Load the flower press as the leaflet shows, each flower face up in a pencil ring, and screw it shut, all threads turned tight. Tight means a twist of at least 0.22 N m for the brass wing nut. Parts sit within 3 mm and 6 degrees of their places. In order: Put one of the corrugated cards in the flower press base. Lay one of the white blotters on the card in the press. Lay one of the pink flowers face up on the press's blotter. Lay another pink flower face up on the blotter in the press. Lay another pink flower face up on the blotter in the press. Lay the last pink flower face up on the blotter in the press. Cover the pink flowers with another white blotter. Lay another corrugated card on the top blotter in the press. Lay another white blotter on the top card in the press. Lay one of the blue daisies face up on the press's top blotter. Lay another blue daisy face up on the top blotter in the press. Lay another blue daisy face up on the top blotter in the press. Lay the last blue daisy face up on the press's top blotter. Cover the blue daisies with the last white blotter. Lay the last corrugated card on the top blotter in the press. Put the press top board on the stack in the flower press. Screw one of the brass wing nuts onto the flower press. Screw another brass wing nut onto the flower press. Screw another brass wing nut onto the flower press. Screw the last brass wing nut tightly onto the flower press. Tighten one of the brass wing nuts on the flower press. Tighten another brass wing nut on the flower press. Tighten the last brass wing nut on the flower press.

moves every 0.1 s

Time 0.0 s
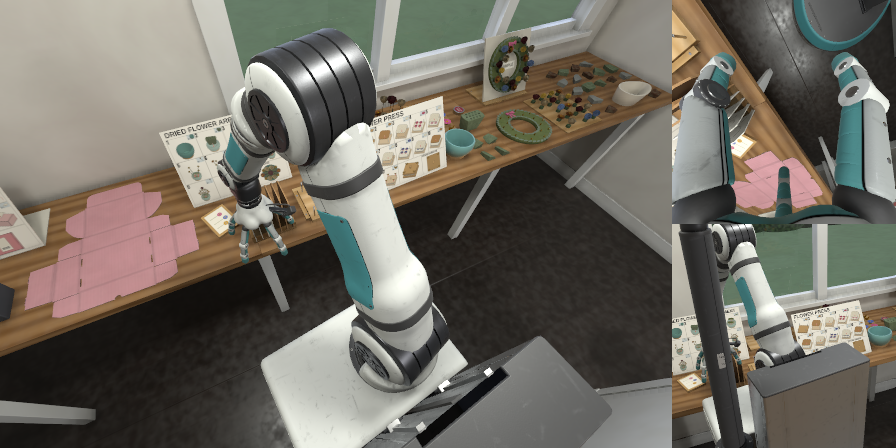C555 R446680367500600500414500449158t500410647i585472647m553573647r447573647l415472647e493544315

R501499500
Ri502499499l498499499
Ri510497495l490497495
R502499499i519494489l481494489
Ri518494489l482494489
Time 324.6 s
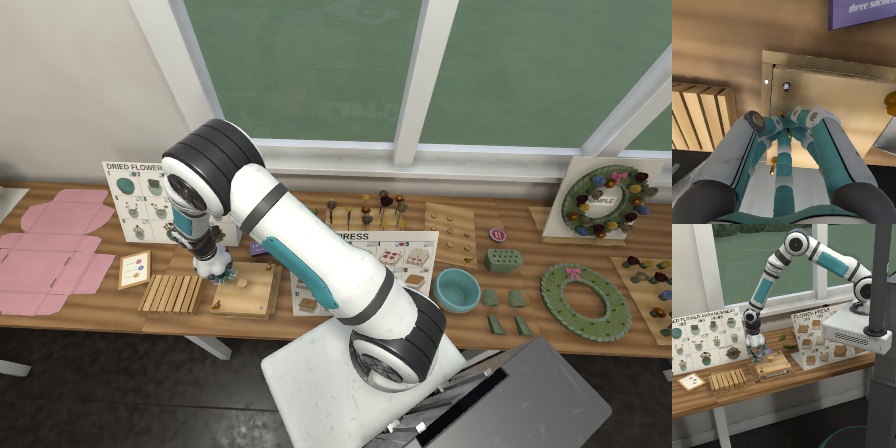C555 R410718351500600500564500423003t500492645i513495645m510509645r496506648l491497647e460572320

R501503500t500503498i495502497m493495496r505492493l509503493
Rt500495500i501500500m498502499r498502497l499500497
Rt500489502i505499502m501506501r493509499l492497499
Ri506499502m502507501l492497500
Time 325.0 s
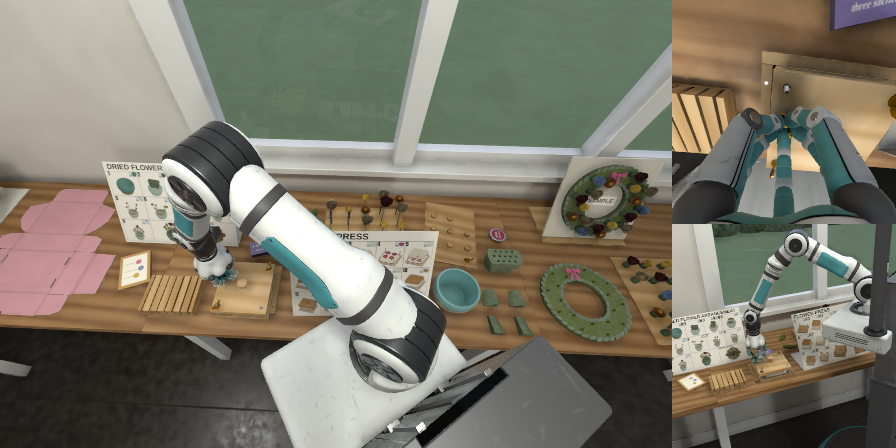C555 R410719351500600500564500423007t500490644i513496644m510511645r494508646l489496646e460572321

Ri507498503r495507501
Ri506497503
Rt500499500i502499501
Rm500500501
Ri499500499m500499500
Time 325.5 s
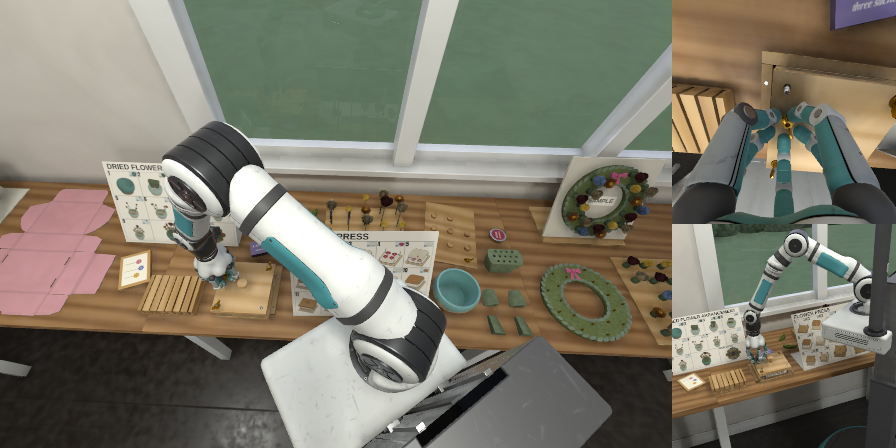C555 R410719351500600500564500423023t500481647i519494646m512516646r489516647l482494647e460572321

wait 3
R502500499
hold
hold
R501499500
hold
hold
R501500499t500502500i499500500m499499500r501498500l502501500
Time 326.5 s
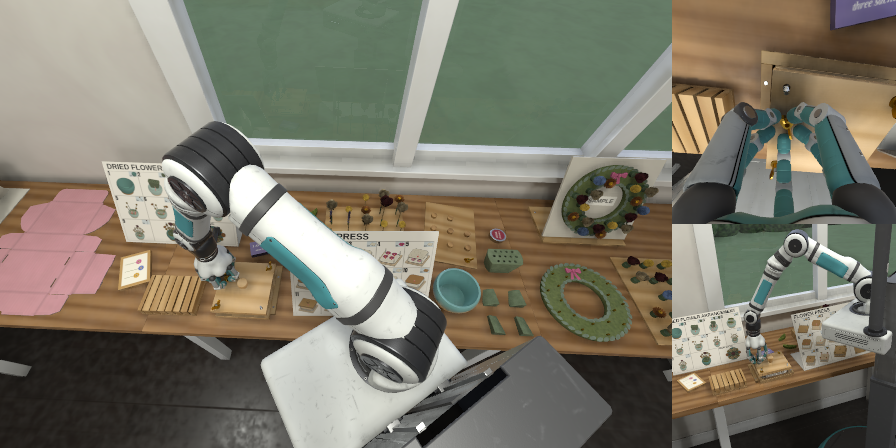C555 R410719351500600500564500423023t500481647i519494646m512516646r489516647l482494647e460573321

R501502499t500505500i496501500m497496500r503496500l505502500
Rr503495500l505502500
Rt500505500i496502500m497496500r504495499l506502499
Rt500505500i495502500m497496500r504495500l506502500
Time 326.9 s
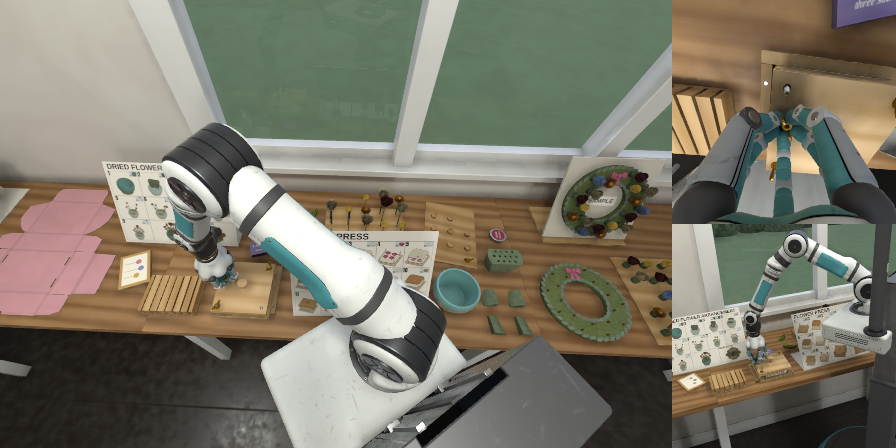C555 R410720351500600500564500423014t500485647i516495647m510513647r491511647l486496647e459573321

Rt500505500i500501500m499500500r504495500l505502500
R501499499t500506499i500500499m500500499r504495499l505502499
Rt500507499r506493501l508502501
Rt500507499l508502501
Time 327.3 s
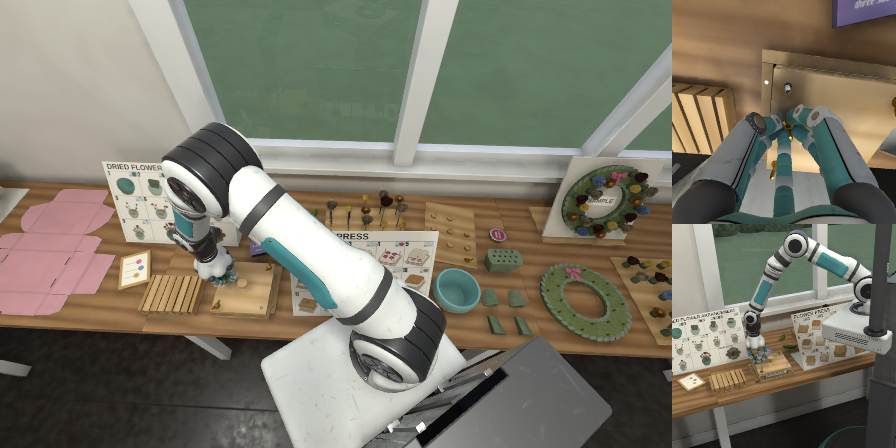C555 R409719351500600500564500423009t500489648i517495647m511514647r495508650l490497650e459573321

R502499500t500503498i496501499m497496498r504493499l508503499
R502493500t500507495i491503495m493492495r505491491l510503491
R502485501t500511493i486505493m490489493r508487487l515505487
R501478506501501500500t500512492i485505491m490488491r509485485l516505486
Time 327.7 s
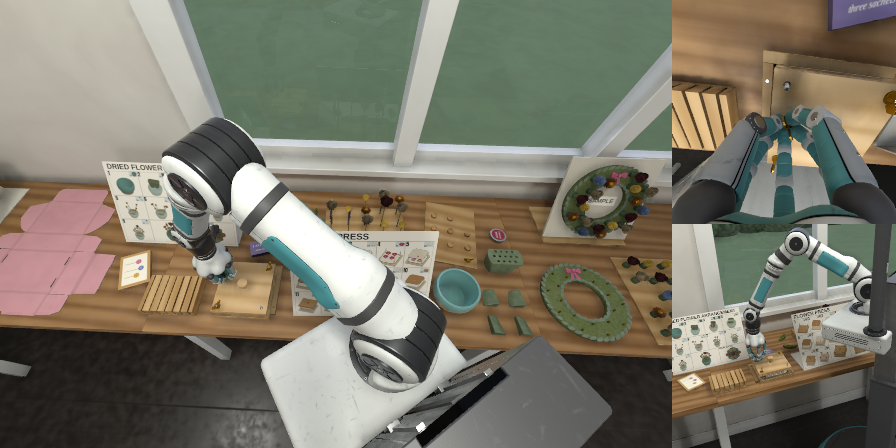C555 R410715351500600500564500423007t500490647i515495646m509512647r495508649l491497648e461571320

R501477511t500511493i486505492m491488492r509485488
R501482516500501500500r510485489l515504490
R501489520
R501495519
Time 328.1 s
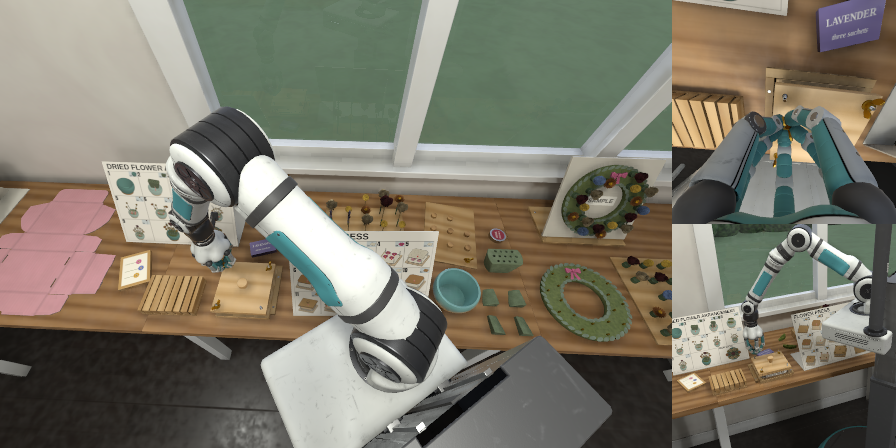C555 R410709358500600500563500423007t500490647i514495646m509512646r495508648l491498647e464568321

R501498514
R501498507
hold
Ri487505493
hold
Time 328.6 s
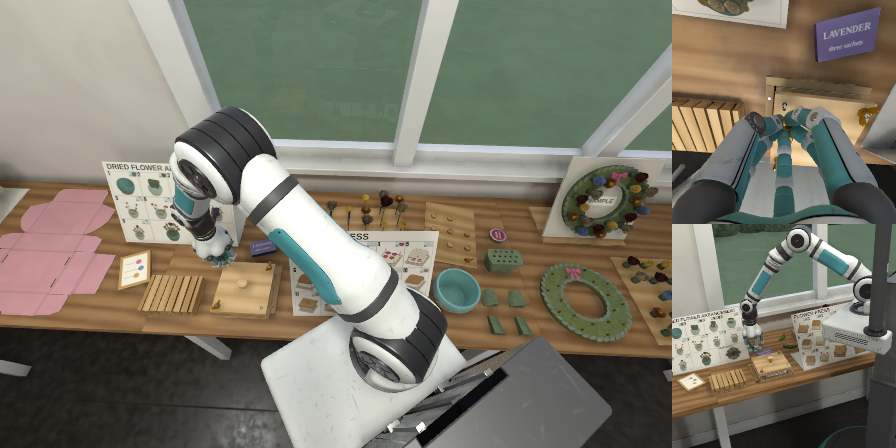C555 R410709362500600500563500423007t500491647i514495646m509512646r495508648l491498647e464569323

Rm492488492
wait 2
Ri487506492
R502499500m493488492
hold
R501499500
hold
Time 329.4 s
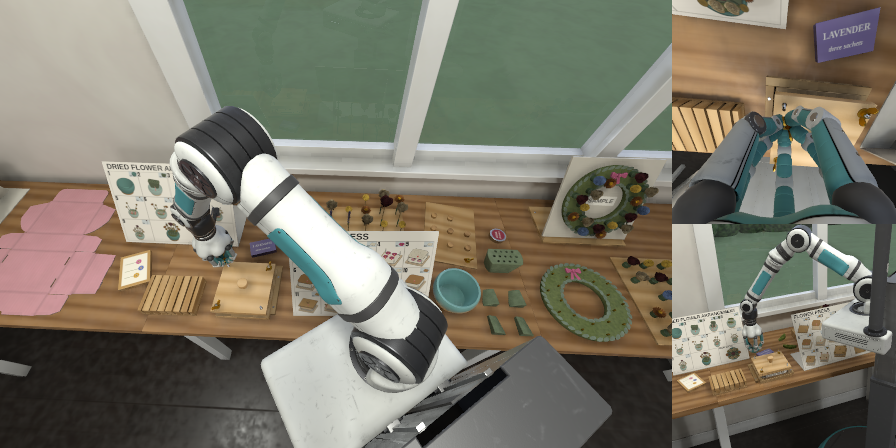C555 R410709362500600500563500423007t500491647i514495646m509512646r495508648l491498647e464569323

hold
Rm493488493
R500504500
R498512501
R498516502
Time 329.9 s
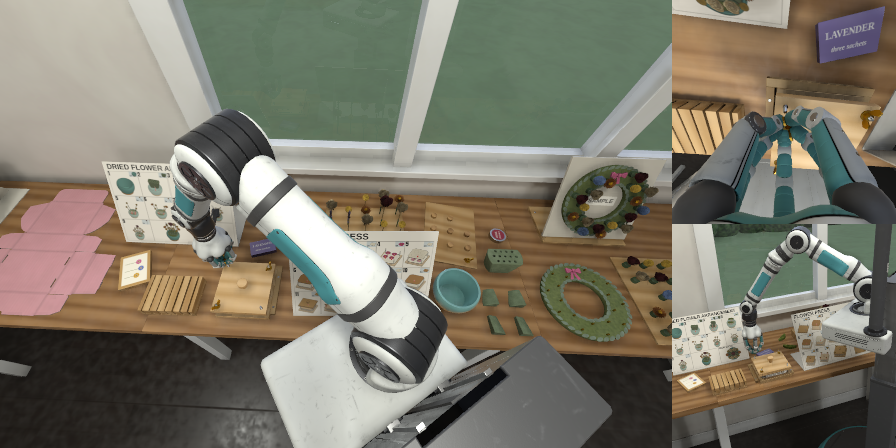C555 R409712362500600500563500423007t500491646i514495646m509513646r495508648l491498647e463571324

R500514501
R501510500
R501508499
R501504499m493487493
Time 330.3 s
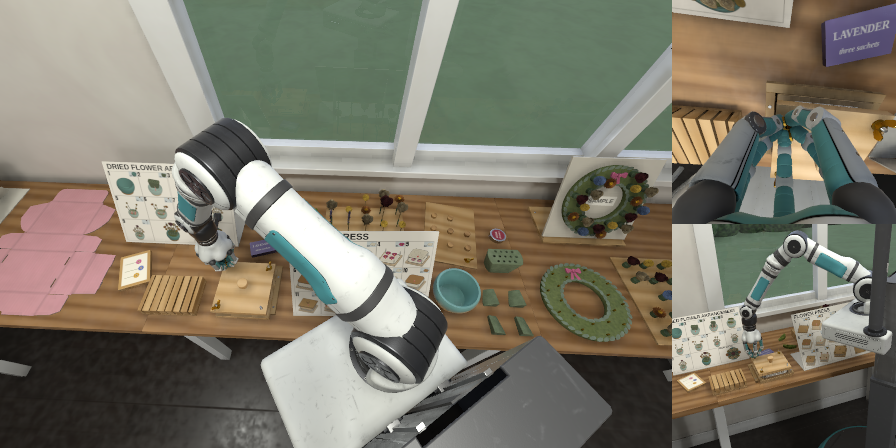C555 R408717362500600500563500423007t500491646i514495646m509513646r495508648l491498647e461575325

R501501500
hold
hold
Ri488506492m493487492
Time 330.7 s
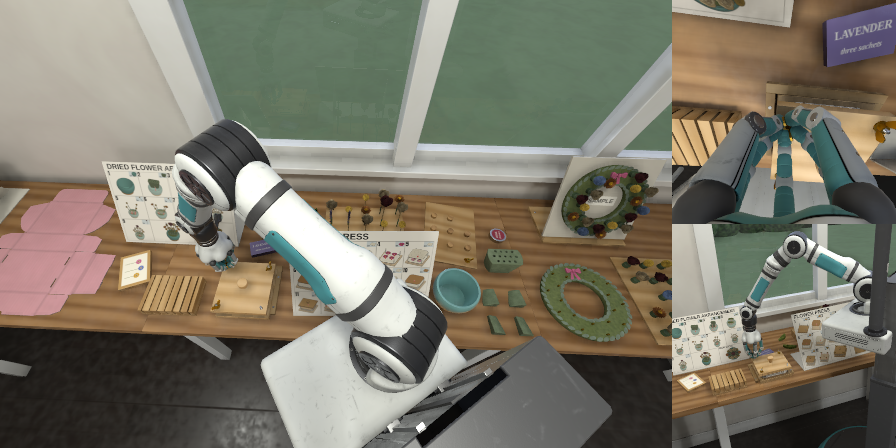C555 R408718362500600500563500423007t500491646i514495646m509512647r495508648l491498647e461575325

R501500500t500512493i485507490m491485490r511483487l517505488
R501502500t500513492i484508490m491484489r512482486l519505487
R501504500500504501500i483508489r512482485
R501503501500520501500
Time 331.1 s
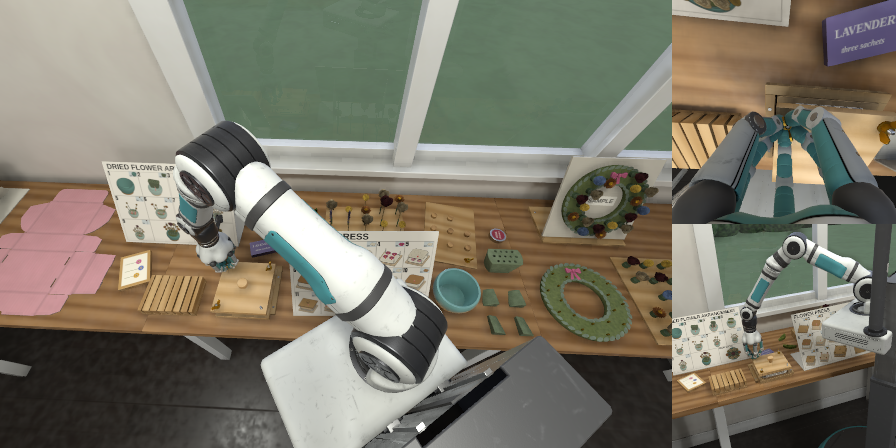C555 R408719362500600500561500421006t500491646i514495646m509512646r495508648l492498647e461576326

R501501501500538500500
R501499502500547500500m490484489
R502499502500548500500
R502499502500548500500
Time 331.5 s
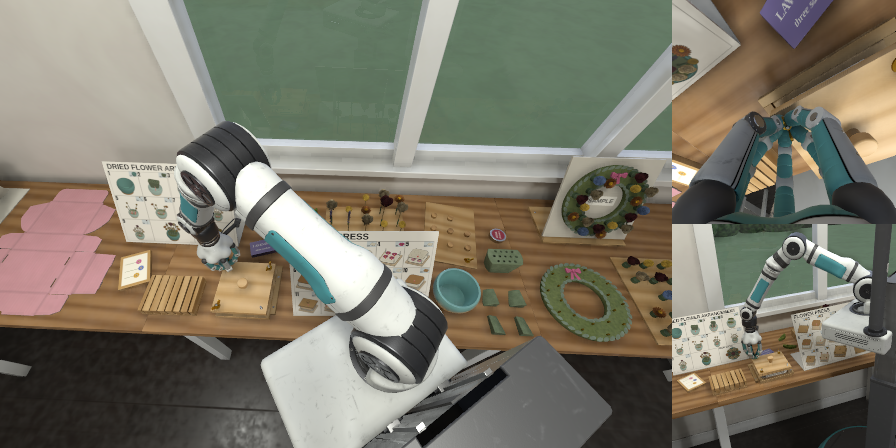C555 R409719363500600500494500400006t500491646i514495646m509512646r495508648l492498647e461576326

R503499501500548500500
R503499501500548500500
R504499501500549500500
R504499500500549500500
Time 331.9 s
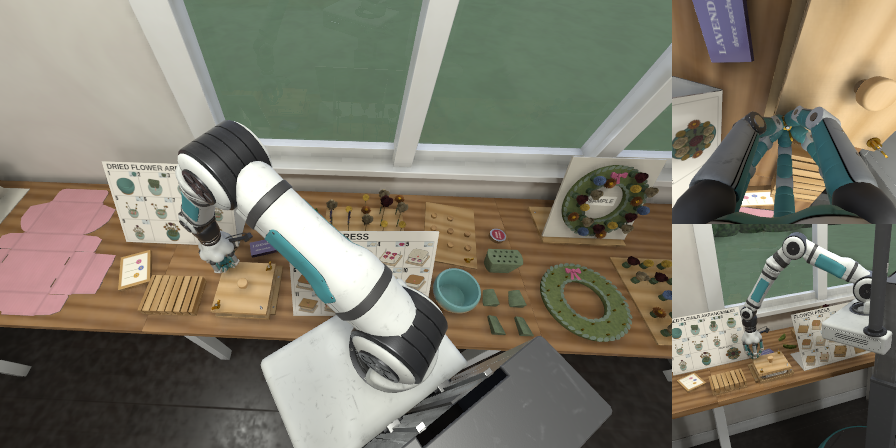C555 R409719364500600500436500423006t500491646i514495646m509512646r495508648l492498647e461576327

R504499500500548500500l519505487
R504499499500548500500i484509489
R504499499500548500500
R504499498500548500500
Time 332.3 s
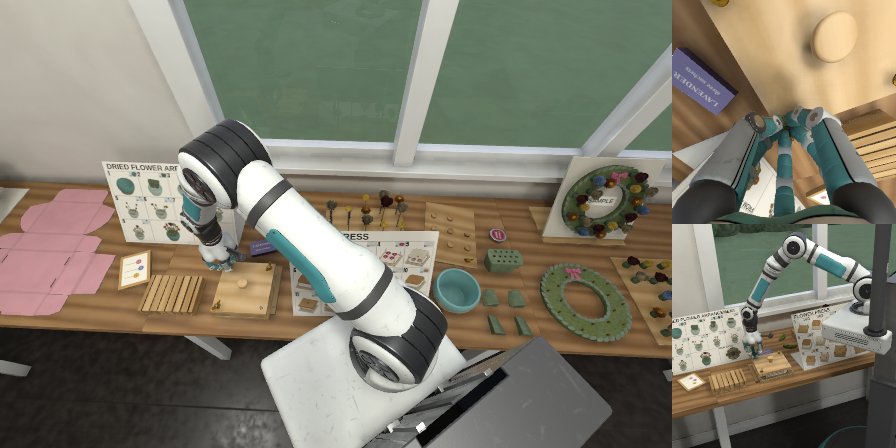C555 R410719364500600500400500494006t500491646i514495646m509512646r495508648l492498647e461576327

R504499498500548500500
R503499498499549500500
R503499497499549500500t500513492
R503499497500548500500
